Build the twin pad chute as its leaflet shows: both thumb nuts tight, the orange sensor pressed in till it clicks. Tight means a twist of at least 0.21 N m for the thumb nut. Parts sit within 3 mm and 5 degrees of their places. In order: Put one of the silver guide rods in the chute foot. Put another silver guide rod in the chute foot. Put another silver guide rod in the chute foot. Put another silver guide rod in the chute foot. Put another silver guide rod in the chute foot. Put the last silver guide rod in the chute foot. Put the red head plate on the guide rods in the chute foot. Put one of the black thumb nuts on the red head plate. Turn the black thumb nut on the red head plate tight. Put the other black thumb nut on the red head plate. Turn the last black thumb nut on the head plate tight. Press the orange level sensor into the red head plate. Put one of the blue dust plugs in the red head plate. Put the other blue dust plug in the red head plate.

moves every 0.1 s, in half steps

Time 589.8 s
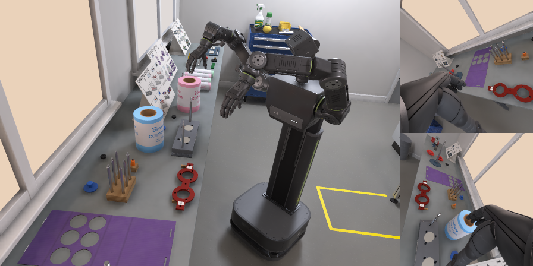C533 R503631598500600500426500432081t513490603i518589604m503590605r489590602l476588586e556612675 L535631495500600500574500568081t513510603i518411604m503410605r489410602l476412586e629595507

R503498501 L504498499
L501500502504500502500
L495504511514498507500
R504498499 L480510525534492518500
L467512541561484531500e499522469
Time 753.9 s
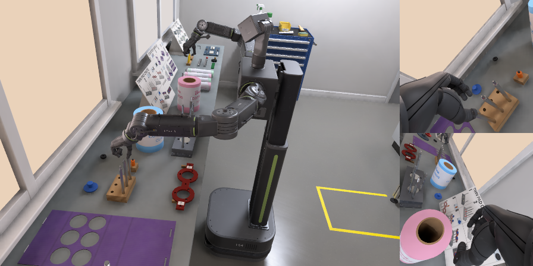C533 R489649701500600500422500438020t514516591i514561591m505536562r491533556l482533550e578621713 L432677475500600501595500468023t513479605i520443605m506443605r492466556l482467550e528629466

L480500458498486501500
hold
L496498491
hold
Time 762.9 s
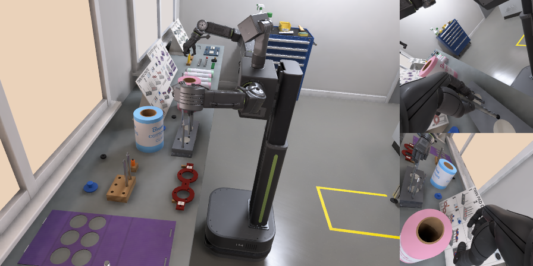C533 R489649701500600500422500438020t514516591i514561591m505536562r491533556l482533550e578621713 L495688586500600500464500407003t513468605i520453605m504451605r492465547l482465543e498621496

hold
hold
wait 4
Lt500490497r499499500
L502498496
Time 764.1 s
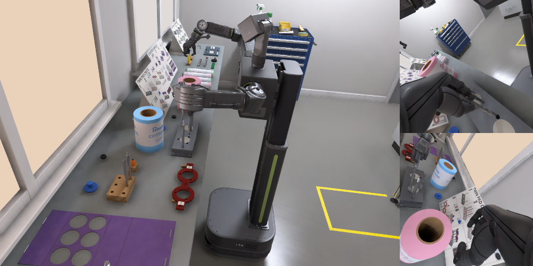C533 R489649701500600500422500438020t514516591i514561591m505536562r491533556l482533550e578621713 L495688586500600500464500407003t513468605i520453605m504451605r491464547l482465543e498621496

L503498493
L502498492
L503498491
L503498493
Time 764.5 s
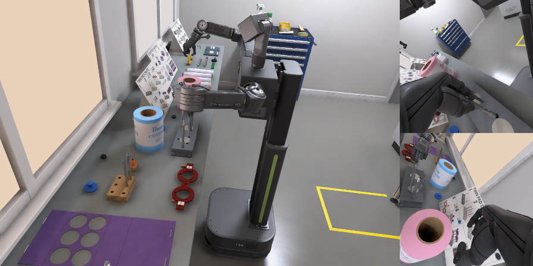C533 R489649701500600500422500438020t514516591i514561591m505536562r491533556l482533550e578621713 L495688585500600500464500407003t513468605i520453605m504451605r491464547l482465543e499621495

hold
hold
hold
hold
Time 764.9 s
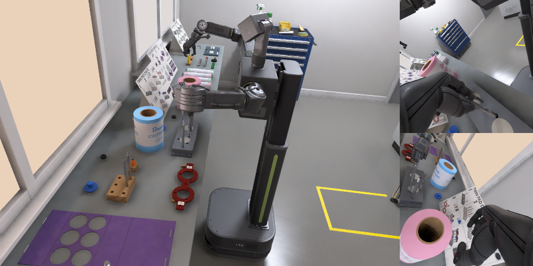C533 R489649701500600500422500438020t514516591i514561591m505536562r491533556l482533550e578621713 L495688585500600500464500407003t513468605i520453605m504451605r491464547l482465543e499621495

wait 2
L502502499
L502508499
L503512498
L503514498
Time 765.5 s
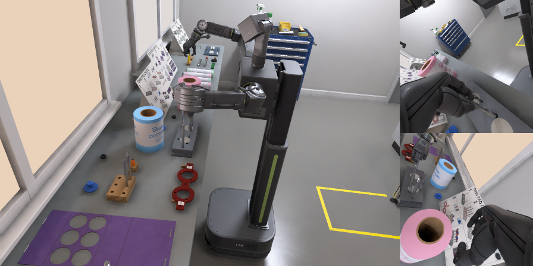C533 R489649701500600500422500438020t514516591i514561591m505536562r491533556l482533550e578621713 L495690585500600500464500407003t513468605i520453605m504451605r491464547l482465543e498622495

L503514498
L502514499
L501512497
L501510497
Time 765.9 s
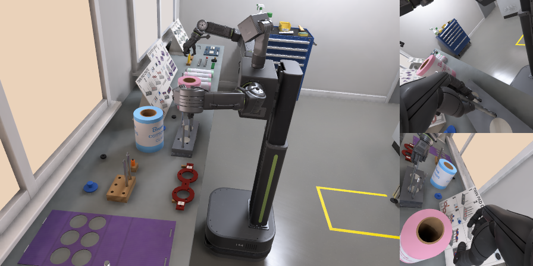C533 R489649701500600500422500438020t514516591i514561591m505536562r491533556l482533550e578621713 L495692585500600500464500407003t513468605i520453605m504451605r491464547l482465543e498623496

L502506496
hold
L503500498
hold
hold
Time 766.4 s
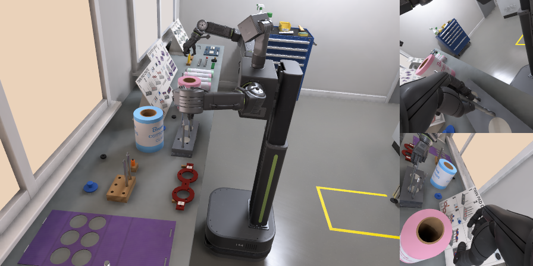C533 R489649701500600500422500438020t514516591i514561591m505536562r491533556l482533550e578621713 L495693585500600500464500407003t513468605i520453605m504451605r491464547l482465543e498624496

L502508499
L500516500
L500524500
L502524499t499493497i499504498m500504498
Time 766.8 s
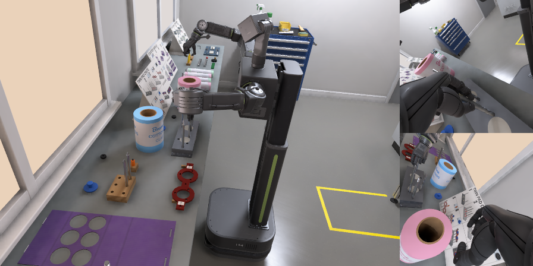C533 R489649701500600500422500438020t514516591i514561591m505536562r491533556l482533550e578621713 L495696585500600500464500407003t513468605i520453605m504451605r491464547l482465543e497625496

L502518499t500498499i500501499m500501499
Lt500501500i500499500m500499500
Li500498500m500499500
Lt500502500i500498500m500498500
